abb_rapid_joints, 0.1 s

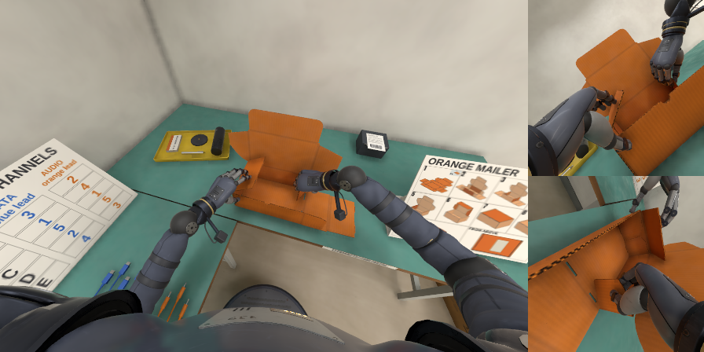R joints 32 40 -47 108 53 -57 -49, 521 -122 63, 47 -9 -88, 8 100 -6, 0, tips 19 50 118, 18 62 125, 4 55 123, -12 55 122, -28 57 109. L joints -14 19 -10 124 42 -27 -25, 470 112 113, 60 -35 -72, -62 37 -70, 81, tips 15 -1 126, 20 -95 126, 4 -100 125, -13 -95 122, -27 -96 106. Torso joints 726. Base. Head 5 52. Camera 121 7 631, 62 5 -78, 8 -100 0
T_ROB_R: MoveAbsJ [31.7,40.2,-47.1,107.8,53.4,-56.7,-48.8], vmax, fine, tool0;
T_ROB_R: g_MoveTo 0.0;
T_ROB_R: Set_thumb [19.4,50.4,118.1];
T_ROB_R: Set_index [18.0,61.7,125.2];
T_ROB_R: Set_middle [4.2,55.1,123.0];
T_ROB_R: Set_ring [-12.3,55.3,121.9];
T_ROB_R: Set_little [-27.8,57.2,109.1];
T_ROB_L: MoveAbsJ [-14.5,19.0,-10.4,123.8,41.6,-26.5,-25.2], vmax, fine, tool0;
T_ROB_L: g_MoveTo 81.1;
T_ROB_L: Set_thumb [15.3,-1.4,125.5];
T_ROB_L: Set_index [19.9,-95.4,126.1];
T_ROB_L: Set_middle [4.0,-99.7,125.2];
T_ROB_L: Set_ring [-12.6,-95.1,121.7];
T_ROB_L: Set_little [-27.5,-96.1,106.4];
Set_torso [726.0];
Set_base [0.0,0.0,0.0];
Set_head [4.6,51.7];

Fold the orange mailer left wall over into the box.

T_ROB_R: MoveAbsJ [31.2,39.7,-48.0,105.9,53.5,-56.4,-49.7], vmax, fine, tool0;
T_ROB_R: Set_thumb [18.7,67.2,108.7];
T_ROB_R: Set_index [19.6,42.8,118.3];
T_ROB_R: Set_middle [4.6,50.5,121.0];
T_ROB_R: Set_ring [-12.3,55.2,121.9];
T_ROB_L: MoveAbsJ [-13.1,19.9,-11.1,122.7,42.5,-27.1,-25.3], vmax, fine, tool0;
T_ROB_L: g_MoveTo 77.7;
T_ROB_L: Set_thumb [14.8,-3.8,125.8];
T_ROB_L: Set_index [21.0,-95.2,126.5];
T_ROB_L: Set_middle [4.1,-99.2,125.2];
T_ROB_L: Set_ring [-12.6,-94.8,121.7];
T_ROB_L: Set_little [-27.4,-95.9,107.2];
Set_torso [725.0];
Set_base [0.0,0.1,0.0];
